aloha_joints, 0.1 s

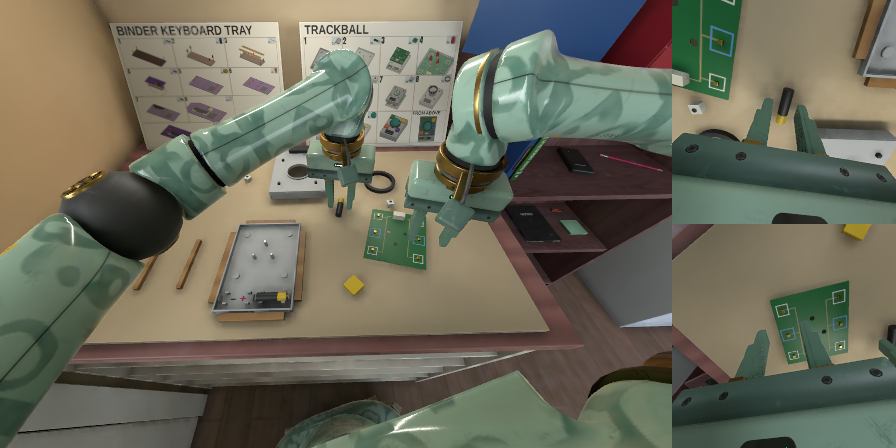R joints 114 60 -84 139 143 -118 -31, 373 -223 71, 0 0 -100, 50 87 0, 39. L joints 99 -13 -74 63 122 -129 96, 519 -118 34, -1 0 -100, 41 91 0, 27. Torso joints 188. Base. Head -16 51. Camera 210 -21 364, 60 -17 -78, -27 -96 0
[1.726, -0.226, -1.292, 1.105, 2.138, -2.250, 1.679, 0.25, 1.990, 1.055, -1.458, 2.430, 2.493, -2.057, -0.536, 0.35, 0.188, 0.000, 0.000, 0.000, -0.277, 0.893]

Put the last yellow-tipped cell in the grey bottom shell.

[1.708, -0.225, -1.296, 1.107, 2.114, -2.237, 1.669, 0.25, 1.990, 1.056, -1.458, 2.430, 2.493, -2.057, -0.536, 0.35, 0.188, 0.000, 0.000, 0.000, -0.277, 0.893]
